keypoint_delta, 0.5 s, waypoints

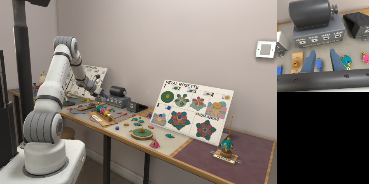R -229 377 1398, 56 59 58, 72 1 -70, 33. Base. Camera 475, 1 23 97, 100 -5 0

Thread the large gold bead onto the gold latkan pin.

R437530552476500510485501520 B500500500
